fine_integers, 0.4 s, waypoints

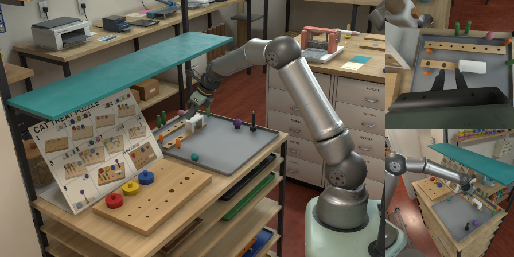R 585 -362 110, 50 -10 -86, -24 -97 -3, 25. Base. Camera 192 1165 832, 22 -87 -44, -97 -22 -5
58472,-36242,10971,29750,-3719,8162,2457,0,0,0

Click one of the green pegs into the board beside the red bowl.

54431,-50557,10110,29157,-2765,9797,3357,-3,-3,-1
